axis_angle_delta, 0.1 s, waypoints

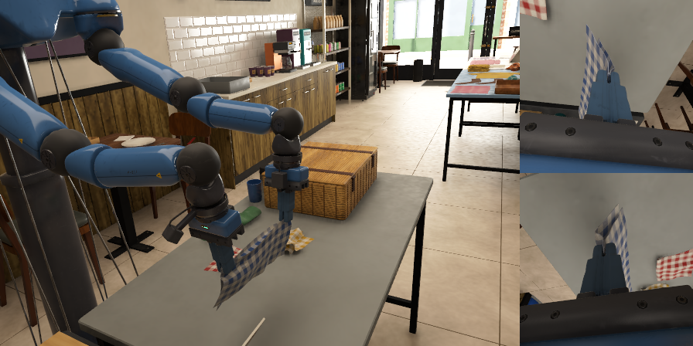R 705 -126 1017, 2 16 -99, -100 7 -1, 3. L 722 108 1018, 1 -17 -99, 100 -4 1, 3. Base. Camera 1128 -663 1451, -49 80 -34, 87 49 -7

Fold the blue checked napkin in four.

right position: 0.6 0.0 -0.6; rotation: 0.04 0.97 0.23 0.9; gripper: 0.1
left position: 0.6 0.0 -0.5; rotation: -0.04 0.97 -0.24 0.5; gripper: 0.0
base: 0.4 0.0 0.0
